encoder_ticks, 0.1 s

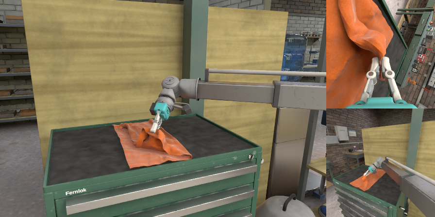R joints -38 226 231 51 -86 3, 712 702 1029, -41 67 -62, -33 52 78, 2. Torso joints 651. Camera 56 1113 1306, 80 -55 -25, -56 -83 0
1620,226,231,2634,1075,2085,2,651

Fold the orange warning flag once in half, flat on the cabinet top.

1627,226,230,2625,1068,2083,0,650
